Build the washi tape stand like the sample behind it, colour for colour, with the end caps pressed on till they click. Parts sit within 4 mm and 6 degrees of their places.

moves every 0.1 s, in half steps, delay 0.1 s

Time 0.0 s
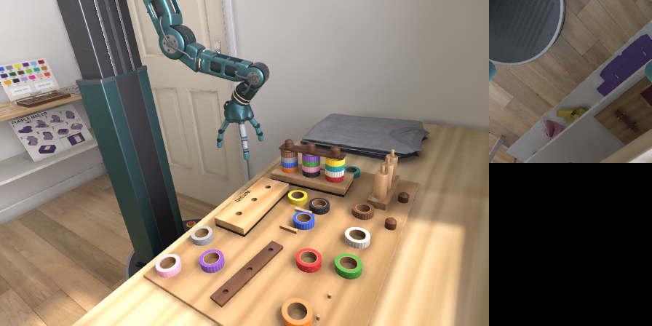C526 R487601485500600500594500465147t500416653i573542653m427542653e445517497

hold
R501498502498488494500t500506500i495497500m505497500
R503494501497468485500t500512500i490494500m510494500
R506482501495444479500t500511500i490494500m510494500
R509466503493422476500t500509500i491495500m509495500
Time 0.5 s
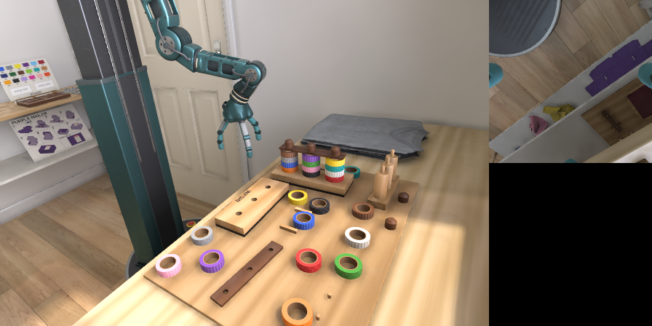C526 R488599485510600499599490488130t500427653i563537653m437537653e439518499

R513450505493410476500t500506500i491495500m509495500
R514442507492408481500t500505500i491495500m509495500
R517436508492410488500t500505500i491495500m509495500
R519430507492412496500t500507500i491495500m509495500
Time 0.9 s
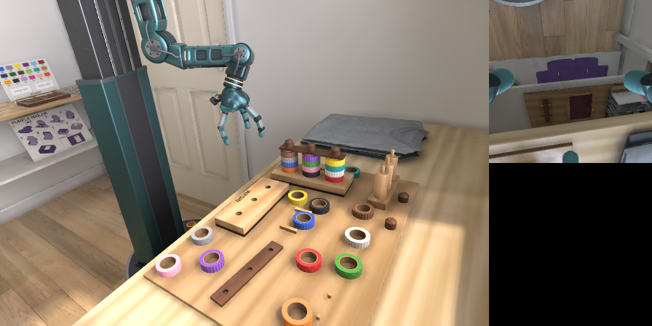C526 R491587486522597506582478553109t500434653i553531653m447531653e428519503

R519426507491414501500t500508500i490494500m510494500
R517424508492414506500t500508500i490494500m510494500
R517422508491416508500t500508500i490494500m510494500
R520420508491418508500t500508500i490494500m510494500
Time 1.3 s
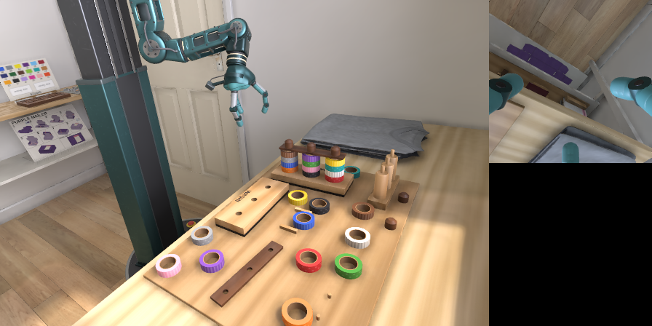C526 R495570488513598511533485593084t500444653i541524653m459524653e428519503

R519418511490418510500t500508500i489494500m511494500
R519416511488420508500t500509500i489494500m511494500
R517422510487424506500t500512500i489494500m511494500
R515430512486432505500t500512500i495497500m505497500
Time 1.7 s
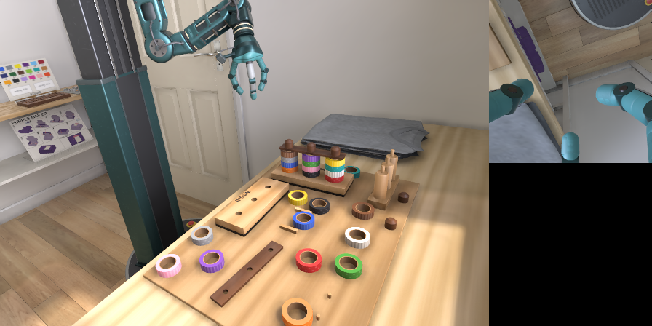C526 R499552490502600507475494597056t500456653i529516653m471516653e433519503

R511442509488444501500t500513499i496498499m504498499
R508456509491458501500t500503499i497498499m503498499
R505474504496474501500t500507498i488493496m512493496
R501490502t500503500i499500500m501500500
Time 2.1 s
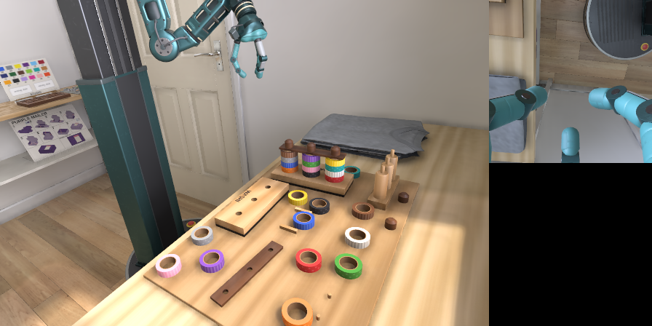C526 R501542491500600500445500584040t500466652i522513652m478513652e435519503

R500498500500498500500
R500500500t500503501
Rt500507498i492495497m508495497
Rt500502500i501501500m499501500 B501500497
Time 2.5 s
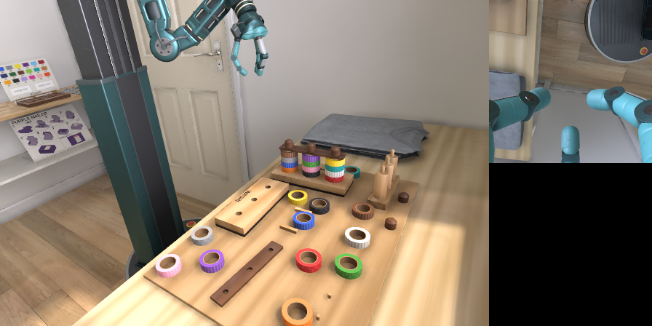C526 R501542491500600500445500583036t500472652i522513652m478513652e435519503

B505500490
B510500479
B514500468
B519499458
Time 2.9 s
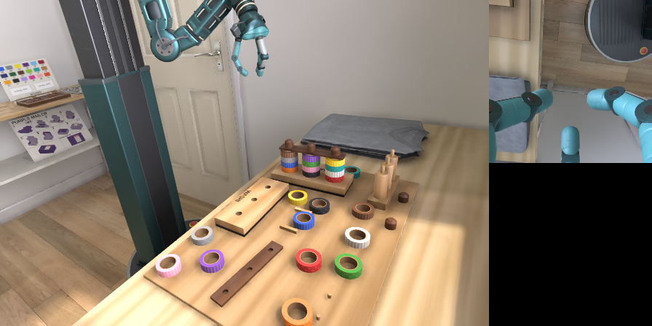C526 R503542485500600500449500586039t500472652i524514652m476514652e438519500

R502502496 B523499450
B527499443
B529498436
B532498429
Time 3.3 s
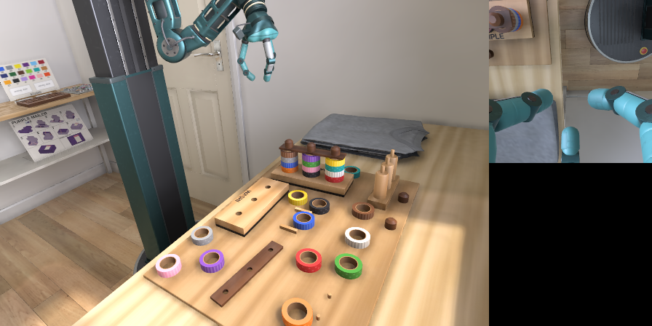C526 R508542464500600500465500594039t500472652i524514652m476514652e446519490

B534498426
R501500497 B536497424
B536497421
B537497421
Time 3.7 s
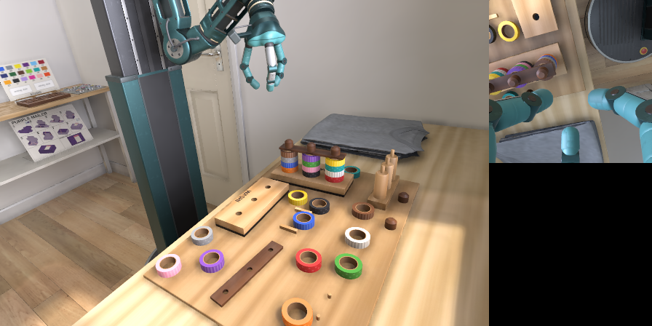C526 R508542435500600500488500599039t500472652i524514652m476514652e454519475

B536497423
B535497425
B533497429
B531498435
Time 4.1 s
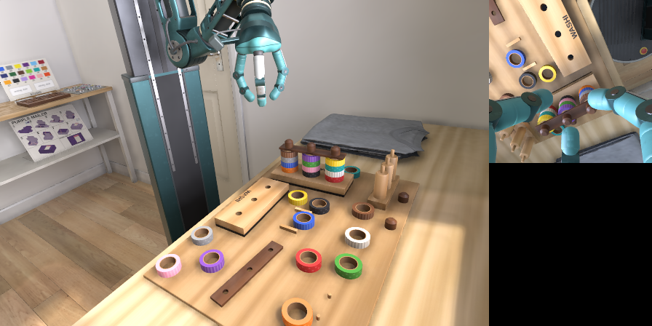C526 R502542407500600500511500599039t500472652i524514652m476514652e459519458

B528498441
B524498448
B520499456
B516499466
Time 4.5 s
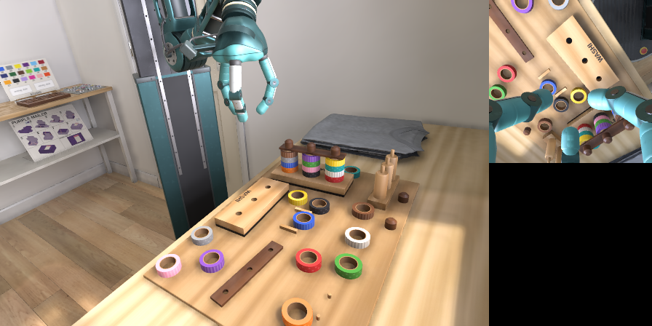C526 R494542388500600500527500596039t500472652i524514652m476514652e460519446

R501498504 B512499474
B507499483
hold
hold
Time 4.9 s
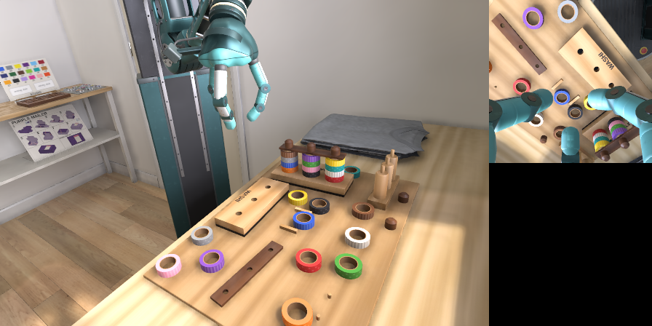C526 R490542382500600500532500595039t500472652i524514652m476514652e460519442

B500500500
R498504501
R499516498e500516500
R501532497e502534499
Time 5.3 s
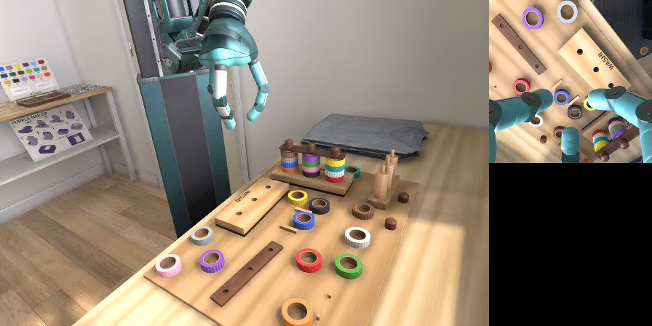C526 R490544383500600500532500595039t500472652i524514652m476514652e459520442

R502544499e500544500
R501550502e498544504
R499550503e498542504
R500546500e498542501
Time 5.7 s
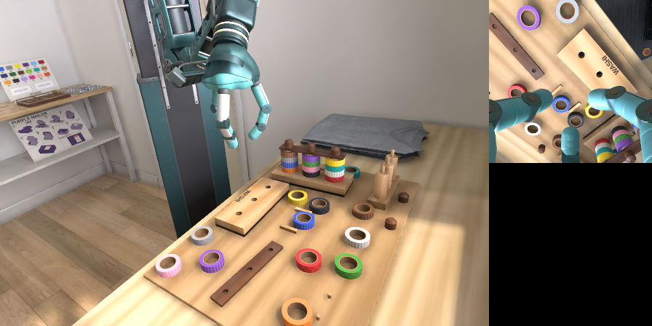C526 R490554383500600500532500595039t500472652i524514652m476514652e459530443

R500540500e502542499
R500542500e500542500
R500542500e500542500
R500540500e502542499
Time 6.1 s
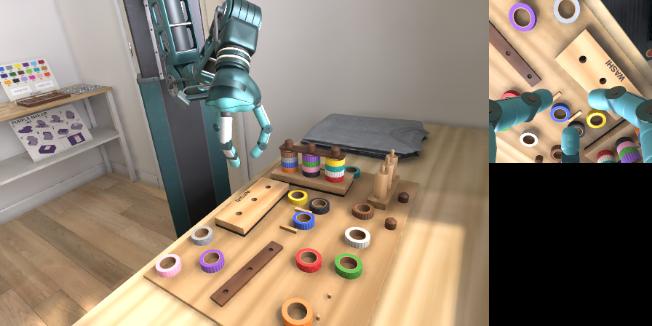C526 R490564383500600500532500595039t500472652i524514652m476514652e459539443

R500536500e502542496
R500528500e506540494
R500514500e504524495
hold
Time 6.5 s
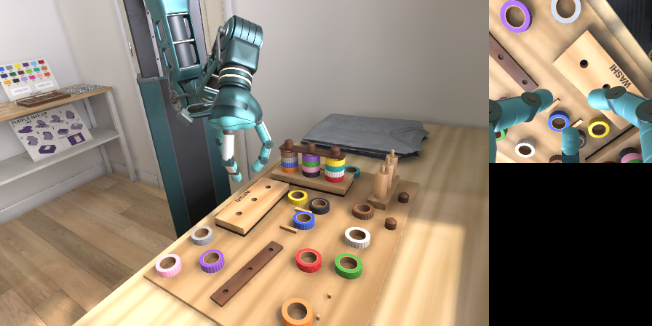C526 R490570383500600500532500595039t500472652i524514652m476514652e460547442

hold
hold
hold
R522504504
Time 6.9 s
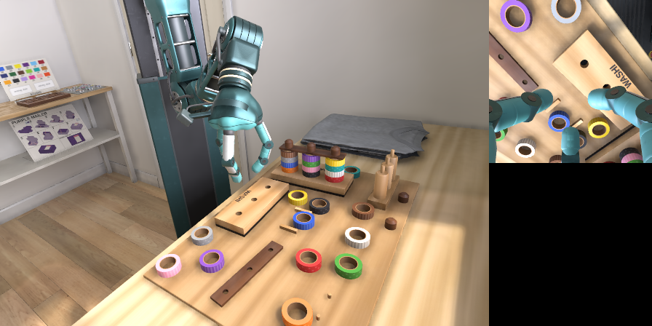C526 R490569383500600500532500595039t500472652i524514652m476514652e460546442

R549506508500502500500
R574508513
R592508515500502500500
R599510518500502500500
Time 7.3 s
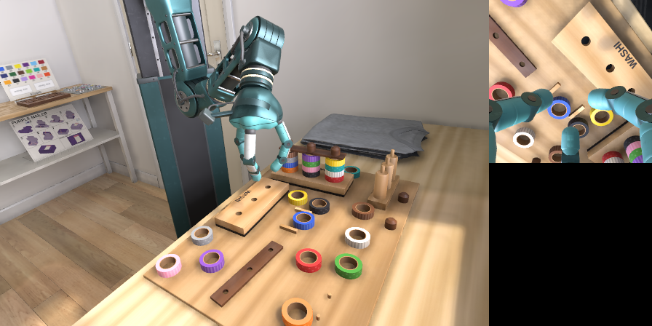C526 R505571385500600500533500594039t500472652i524514652m476514652e467545438

R600510519499504498500
R600510519
R600508519502502499500
R599508518502502499500
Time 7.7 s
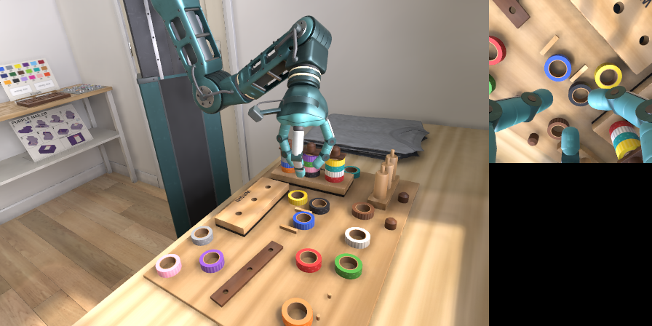C526 R527573389500600500535500594039t500472652i524514652m476514652e480542435

R599510518
R599510518499504498500
R599510518
R597510519502502499500
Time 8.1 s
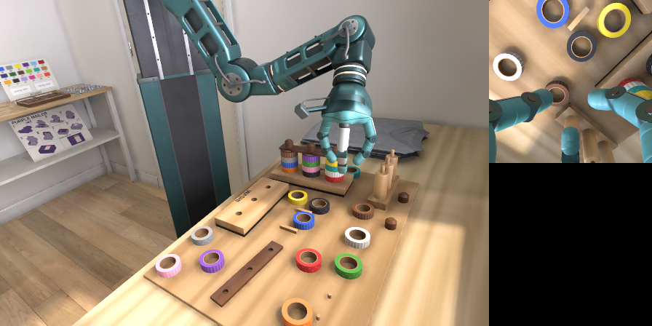C526 R549575393500600499537501593039t500472652i524514652m476514652e496534433

R590508519502502499500
R572506514
R551506511
R526504506
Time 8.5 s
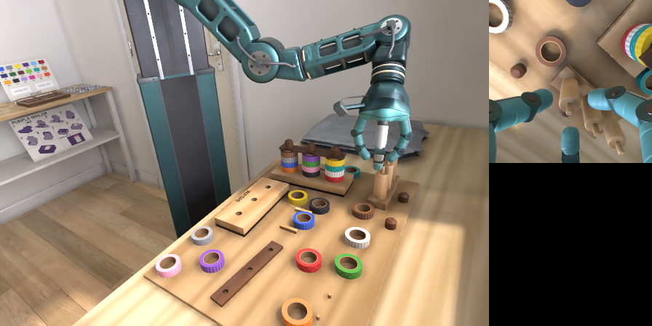C526 R565577396499600500538500592039t500472652i524514652m476514652e509525432

hold
R499500498
hold
R499504498500502500500
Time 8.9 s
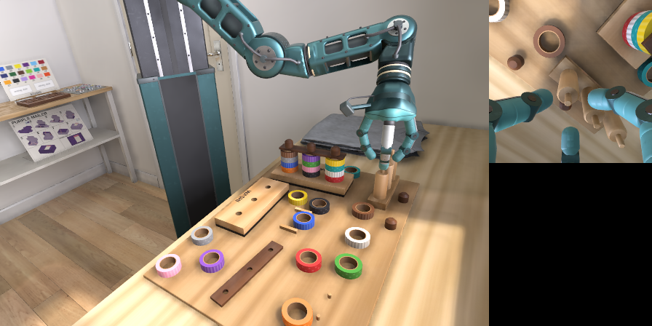C526 R566577396500600500538500592039t500472652i524514652m476514652e510524432

R501528497
R501554494
R499558496
R499546498t500501500i499499500m501499500
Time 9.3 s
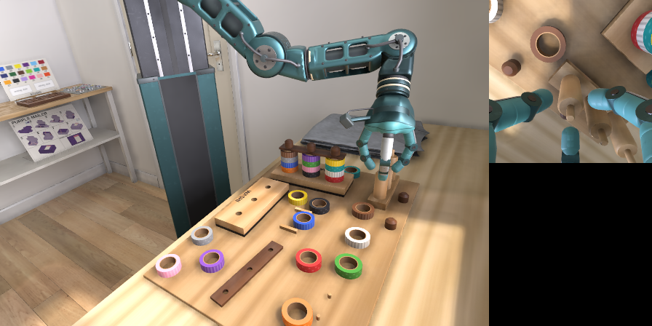C526 R566586396500600500539500592039t500472652i524514652m476514652e510524431

R498532501t500503499i497498499m503498499
R499524503t500501500i499499500m501499500
R501512502t500503499i497498499m503498499
R500504500t500500501i501500501m499500501
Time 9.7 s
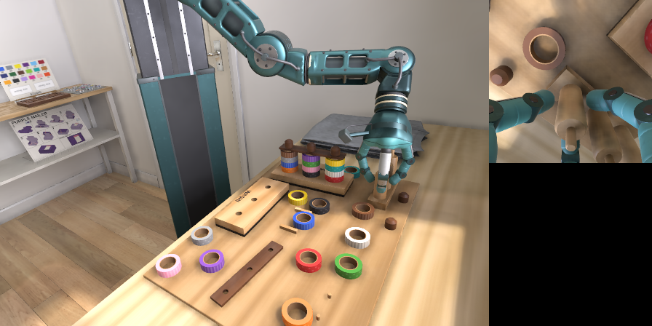C526 R566592396500600500539500592035t500474652i522513652m478513652e511523431

Rt500502499i497498499m503498499
Rt500500501i500500501m500500501
Rt500506501i495497501m505497501
Rt500505501i497498501m503498501
Rt500504499i494497498m506497498
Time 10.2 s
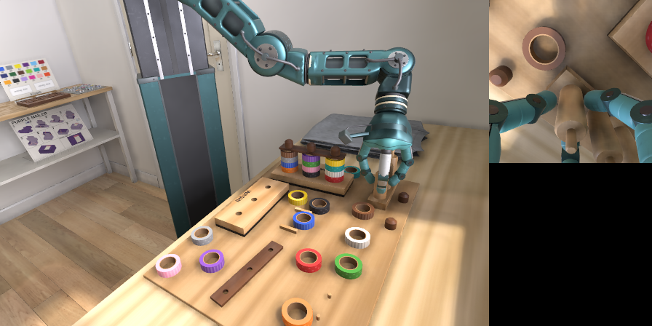C526 R566592396500600500539500592026t500479653i519511653m481511653e511523431

Rt500502500i498499500m502499500
Rt500501500i499499500
Rt500506498i494497498m506497498
Rt500509496i488493494m511493494
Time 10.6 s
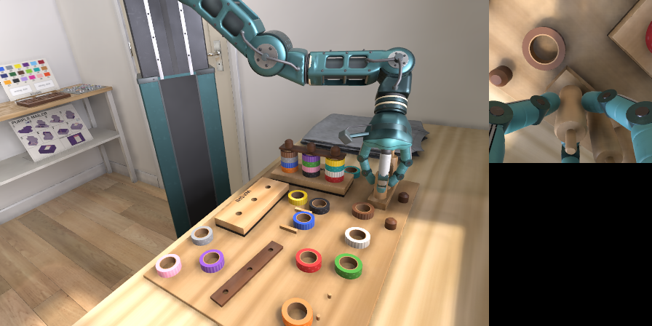C526 R566592396500600500539500592024t500480653i518510653m482510653e511523431

Rt500511495i486492493m514492493
hold
hold
hold
R500480500
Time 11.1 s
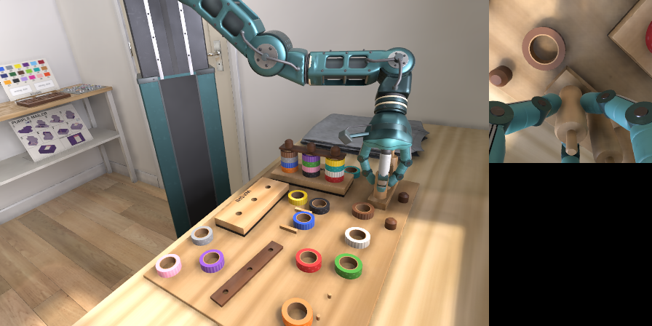C526 R566592396500600500539500592021t500481652i517510652m483510652e511523431

R500460500
R500444500
R497436499
R492438498
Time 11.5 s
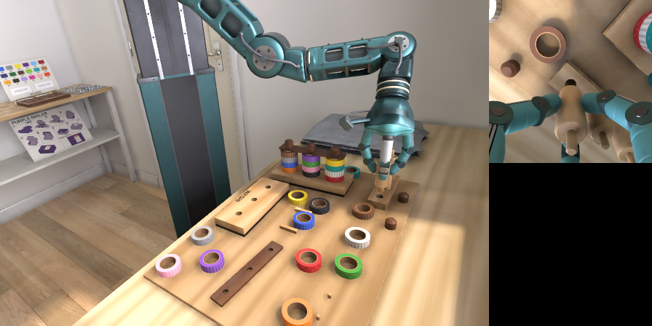C526 R566581396500600500539500592021t500481652i517510652m483510652e510524431

R482452498500500500500
R456474496
R429496492
R411506490
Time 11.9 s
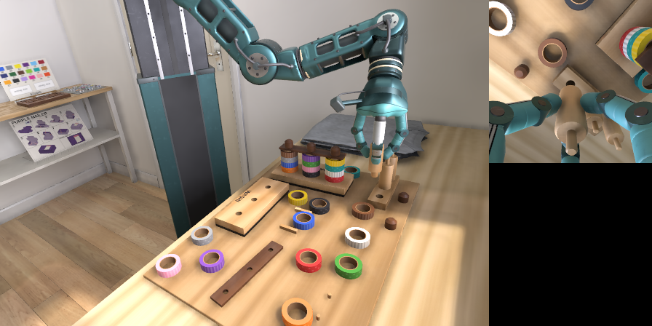C526 R557574395500600500539500592021t500481652i517510652m483510652e503530432

R403508488
R401508490
R400508491
R400508491
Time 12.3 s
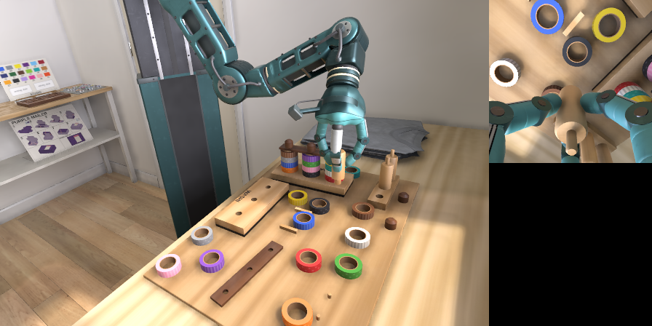C526 R536576393501600500539500592021t500481652i517510652m484510652e485540435

R401508490
R401508490
R401510490
R401510490
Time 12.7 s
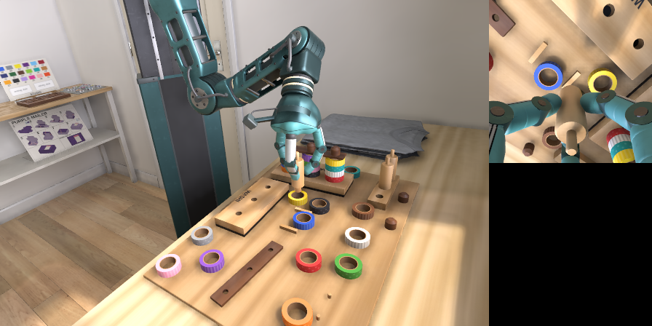C526 R514578391501600500539500592021t500481652i517510652m484510652e469545439

R401508490
R403508488
R408508490
R428510493
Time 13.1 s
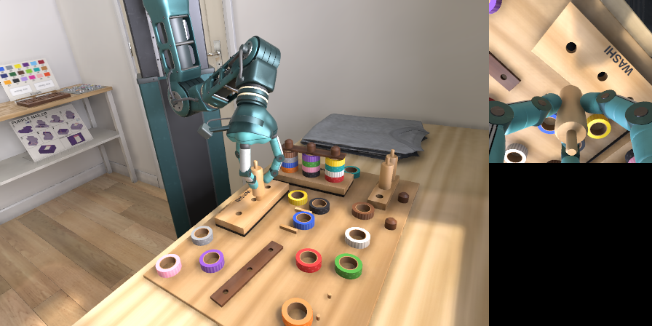C526 R493580388501600500539499592021t500481652i517510652m484510652e455547447

R449512496
R474510498
hold
hold
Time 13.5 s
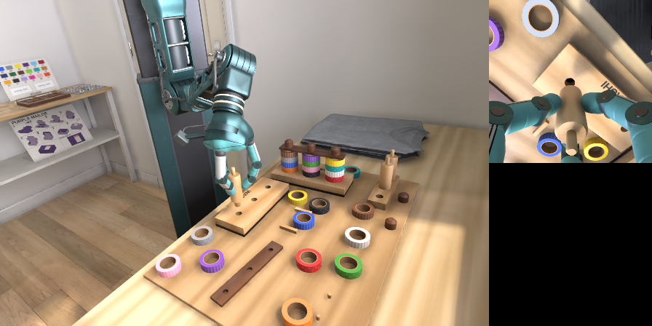C526 R486581388500600500539500592021t500481652i517510652m484510652e452547451

hold
R500510500
R499518498
R499518498
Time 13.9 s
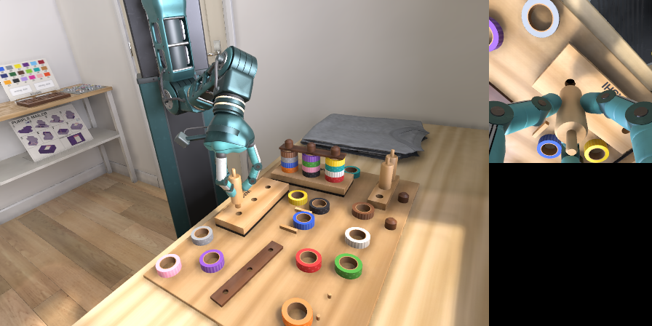C526 R486583388500600500539500592021t500481652i517510652m484510652e452547451

R500514500
R500508500
hold
hold
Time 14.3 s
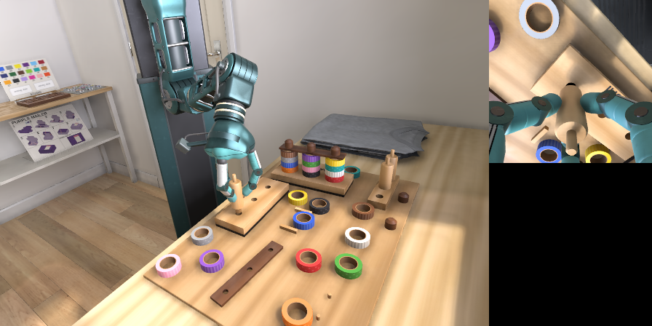C526 R486585388500600500539500592021t500481652i517510652m484510652e451547452

hold
R501504502500502500500
R501506502
R498508501
R498510501
R500510500
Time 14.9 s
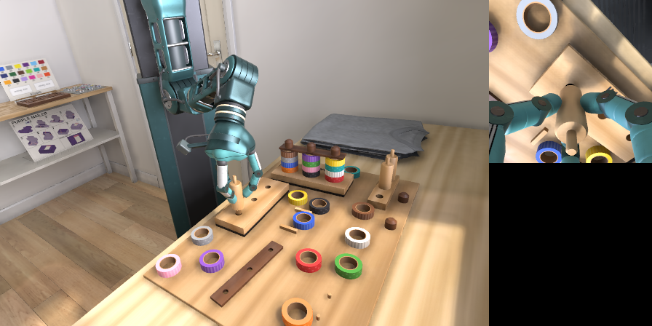C526 R486587388500600500540500592021t500481652i517510652m484510652e451547452

R500510500
R500510500
R500510500
R500510500
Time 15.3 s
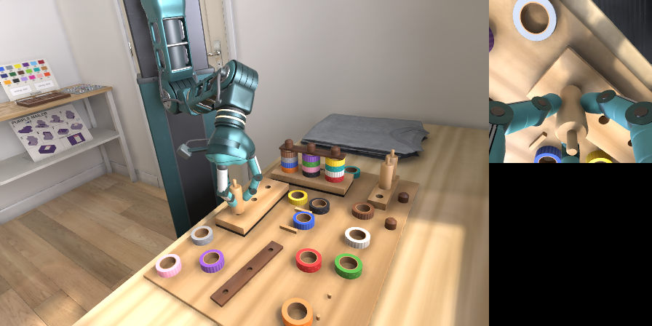C526 R486589388500600500540500592021t500481652i517510652m484510652e450547453

R500508500t500507497i490494495m510495495
R500506500t500502499i496498498m503498498
Rt500499500i501500500m499500500
Rt500499500i501501500
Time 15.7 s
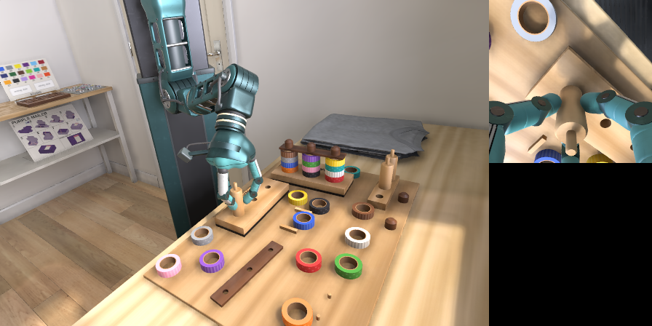C526 R486591388500600500540500592023t500480652i518510652m483510652e450547453

Rt500498500i502501500m499501500
Rt500498500i502501500m498501500
Rt500494500i505503500m495503500
Rt500494500m495503500
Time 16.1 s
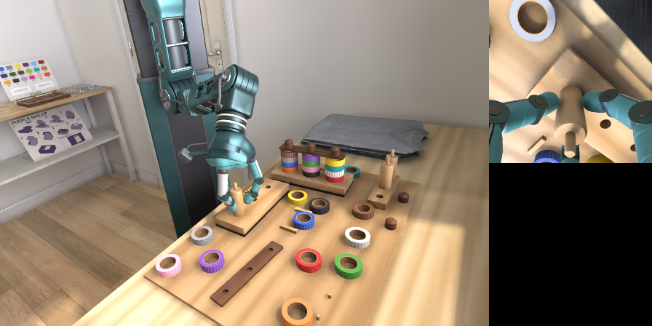C526 R486591388500600500540500592030t500477652i520512652m480511652e450547453

hold
hold
hold
hold
R500476500t500494500i505503500m495503500
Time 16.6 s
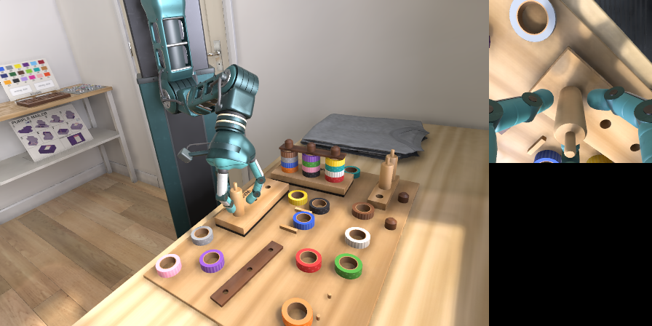C526 R486591388500600500540500592038t500473652i524514652m476514652e450547453

R502450499t500491500i508505500m492505500
R503432493
R504426485500498500500
R513442462500496500500
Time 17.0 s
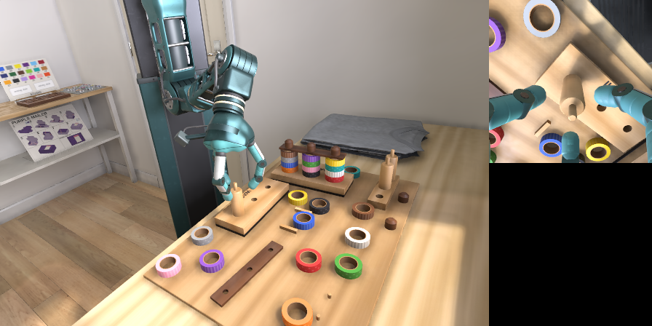C526 R486577386501600499539500592055t500464652i531518652m469518652e454547449

R523470438501496502500
R531502421501494502500
R535526413500494500500
R534536412499494498500
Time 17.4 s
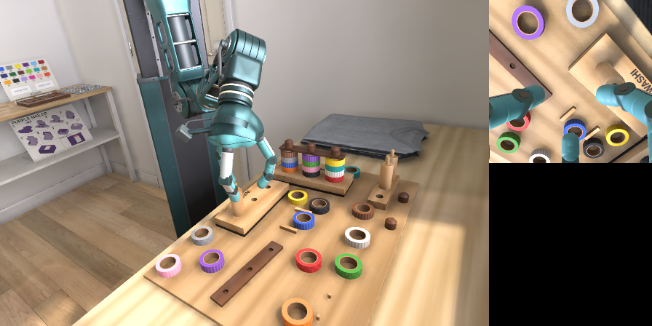C526 R492576370500600500535500593056t500464652i532518652m468518652e463545436

R533538413499494498500
R533538413497492499500
R534540412497492499500
R535540413499494498500
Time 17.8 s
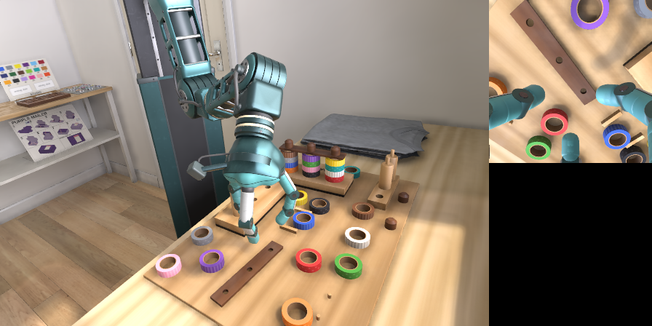C526 R499584351500600500530500595056t500464652i532518652m468518652e471541423

R535538413499494498500
R534538414497494499500
R532538418497494499500
R526532434
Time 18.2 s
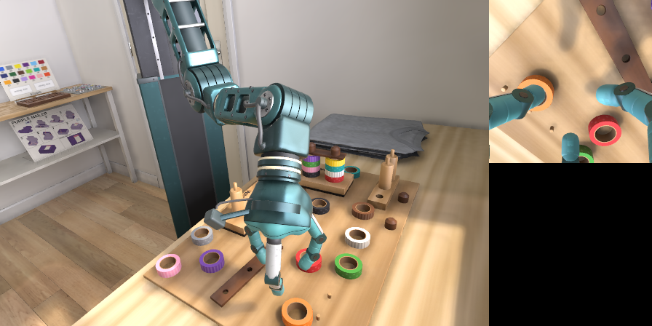C526 R506593333500600501526499597056t500464652i532518652m468518652e478532407

R517522454499496498500
R510512479
R504504495
hold
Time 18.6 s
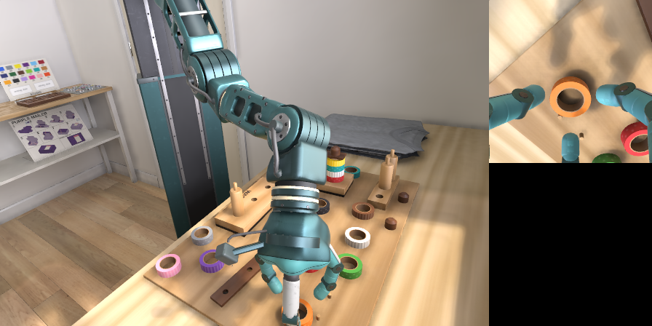C526 R509595326500600501524499597056t500464652i532518652m468518652e481527400

hold
R500518500
R500532500t500502500i499499500m501499500
R500532500t500503499i496498499m504498499
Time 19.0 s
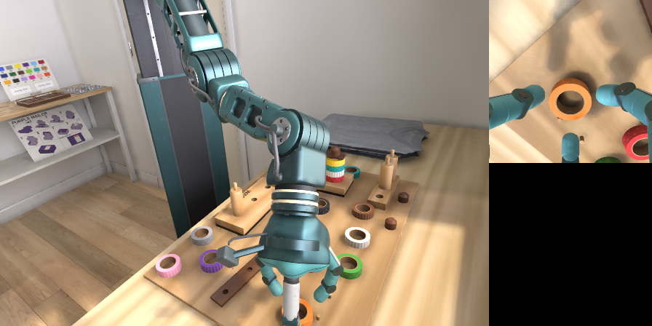C526 R509599327500600500524500597056t500464652i532518652m468518652e481526400

R500522500t500501500i499499500m501499500
R500510500t500502499i497498499m503498499
Rt500499501i501500501m499500501
R500500500
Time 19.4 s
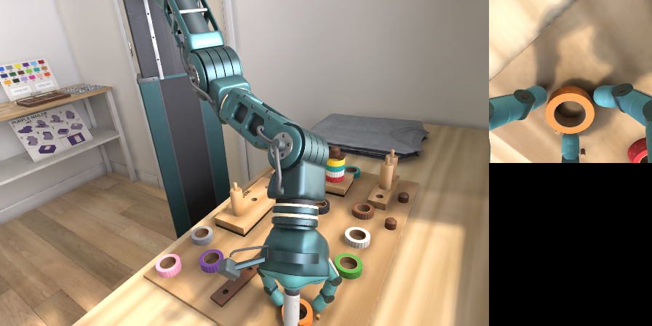C526 R509602327500600500524500597052t500465652i530517653m470517652e482525399

Rt500501501i499499501m501499501
Rt500505500i496497500m504498500
Rt500505500i495497500m505497500
Rt500505500i495497500m505497500
Rt500501499i498499499m502499499
